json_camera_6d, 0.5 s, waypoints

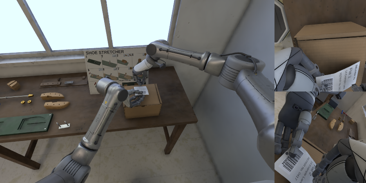R 25 -53 805, 8 65 76, -99 13 -1, 0, tips 18 45 134, 25 57 135, 6 54 135, -11 55 132. L 17 15 757, 79 -26 55, 9 -84 -53, 0, tips 17 -43 134, 25 -55 136, 7 -56 135, -12 -52 131. Base. Head -7 49. Camera 753, 0 -66 -75
{"right": {"position": [0.025, -0.053, 0.805], "rotation": [0.106, 0.750, -0.653, -0.991, 0.135, -0.006], "gripper": 0.000, "thumb": [0.018, 0.045, 0.134], "index": [0.025, 0.057, 0.135], "middle": [0.006, 0.054, 0.135], "ring": [-0.011, 0.055, 0.132]}, "left": {"position": [0.017, 0.015, 0.757], "rotation": [-0.604, -0.470, 0.643, 0.091, -0.843, -0.531], "gripper": 0.000, "thumb": [0.017, -0.043, 0.134], "index": [0.025, -0.055, 0.136], "middle": [0.007, -0.056, 0.135], "ring": [-0.012, -0.052, 0.131]}, "base": [0.000, 0.000, 0.000], "head": [-0.118, 0.850]}

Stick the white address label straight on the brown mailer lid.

{"right": {"position": [0.027, -0.029, 0.819], "rotation": [0.114, 0.748, -0.653, -0.990, 0.141, -0.012], "gripper": 0.000, "thumb": [0.018, 0.047, 0.133], "index": [0.025, 0.056, 0.135], "middle": [0.006, 0.053, 0.135], "ring": [-0.011, 0.055, 0.132]}, "left": {"position": [0.018, 0.015, 0.757], "rotation": [-0.614, -0.464, 0.639, 0.087, -0.844, -0.529], "gripper": 0.000, "thumb": [0.014, -0.048, 0.132], "index": [0.024, -0.051, 0.135], "middle": [0.007, -0.053, 0.134], "ring": [-0.012, -0.052, 0.131]}, "base": [0.000, 0.000, 0.000], "head": [-0.118, 0.850]}
